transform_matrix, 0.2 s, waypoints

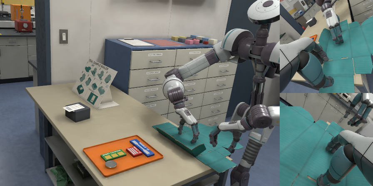R 557 20 23, 0 2 -100, -12 99 1, 90, tips 21 3 153, 30 113 154, 6 114 155. L 553 274 100, 2 -8 -100, -50 86 -8, 55, tips 21 -21 153, 30 -95 155, 6 -96 155. Base. Camera 1571 1039 759, -51 -79 -33, -85 51 9
right matrix: -0.993 -0.116 0.002 0.557 -0.116 0.993 0.015 0.020 -0.004 0.015 -1.000 0.023; gripper: 0.090; thumb: 0.021 0.003 0.153; index: 0.030 0.113 0.154; middle: 0.006 0.114 0.155
left matrix: -0.865 -0.501 0.023 0.553 -0.501 0.862 -0.082 0.274 0.021 -0.083 -0.996 0.100; gripper: 0.055; thumb: 0.021 -0.021 0.153; index: 0.030 -0.095 0.155; middle: 0.006 -0.096 0.155
base: 0.000 0.000 0.000

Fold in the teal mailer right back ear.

right matrix: -0.993 -0.116 -0.006 0.557 -0.116 0.993 0.013 0.019 0.004 0.013 -1.000 0.012; gripper: 0.076; thumb: 0.021 0.008 0.154; index: 0.030 0.114 0.154; middle: 0.006 0.112 0.156
left matrix: -0.934 -0.349 0.070 0.537 -0.356 0.906 -0.230 0.266 0.017 -0.240 -0.971 0.096
